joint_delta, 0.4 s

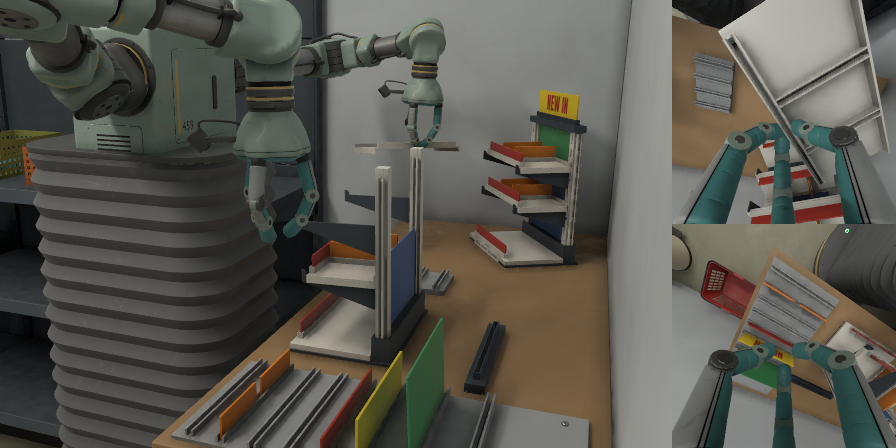R joints 131 59 -130 122 -104 91 117, 405 -317 1030, 2 -2 -100, -1 100 -2, 21, tips 0 -19 147, 16 10 146, -16 9 146. L joints 101 80 -90 103 -131 128 113, 390 490 1032, -5 1 -100, -71 71 4, 5, tips 0 17 146, 6 -5 146, -4 -5 147. Torso joints 379. Base. Camera 784 -1091 1260, -34 90 -25, 93 36 0

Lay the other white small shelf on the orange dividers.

R500500500500500500500501t500500500i500501500m500500500 L584471530618517605390516t500478488i474517476m527519476 B500500500
